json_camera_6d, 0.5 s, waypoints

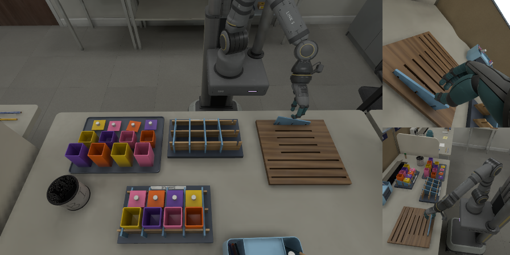R 386 -58 749, 0 55 83, 0 83 -55, 16, tips 13 25 105, 20 54 106, 5 54 105. Base. Camera 694, -1 -55 -83
{"arm": {"position": [0.386, -0.058, 0.749], "rotation": [1.000, -0.005, -0.003, 0.002, 0.834, -0.551], "gripper": 0.016, "thumb": [0.013, 0.025, 0.105], "index": [0.020, 0.054, 0.106], "middle": [0.005, 0.054, 0.105]}, "base": [0.000, 0.000, 0.000]}

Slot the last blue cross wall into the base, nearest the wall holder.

{"arm": {"position": [0.387, -0.031, 0.791], "rotation": [1.000, -0.004, -0.003, 0.002, 0.835, -0.551], "gripper": 0.017, "thumb": [0.013, 0.024, 0.105], "index": [0.020, 0.054, 0.106], "middle": [0.005, 0.053, 0.105]}, "base": [0.000, 0.000, 0.000]}
